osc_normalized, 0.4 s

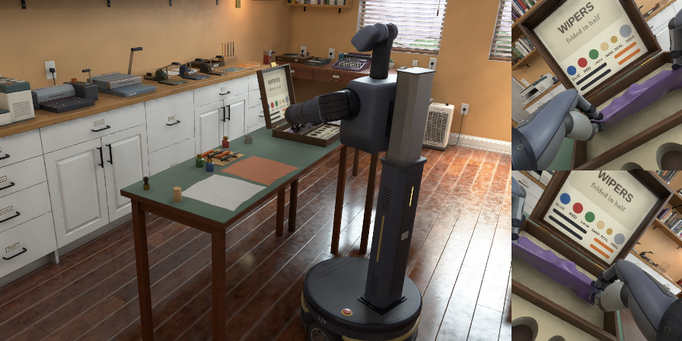R 702 -321 825, 34 23 -91, 85 34 40, 0, tips 15 37 125, 24 49 125, 5 48 126, -10 43 56, -22 42 51. L 636 -140 826, 41 4 -91, -87 -29 -40, 0, tips 13 -38 125, 25 -45 124, 7 -49 126, -10 -43 56, -22 -42 51. Base. Camera -1050 1497 1510, 72 -59 -37, -62 -78 3

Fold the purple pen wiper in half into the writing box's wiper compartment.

[-0.035, -0.012, -0.040, 0.000, 0.000, 0.000, 1.00, 0.000, 0.000, 0.000, 0.000, 0.000, 0.000, 0.000, 0.000, 0.000, 0.000, 0.000, 0.000, 0.000, 0.000, 0.000, -0.035, -0.018, -0.042, 0.000, 0.000, 0.000, 1.00, 0.000, 0.000, 0.000, 0.000, 0.000, 0.000, 0.000, 0.000, 0.000, 0.000, 0.000, 0.000, 0.000, 0.000, 0.000, 0.000, 0.000, 0.000]
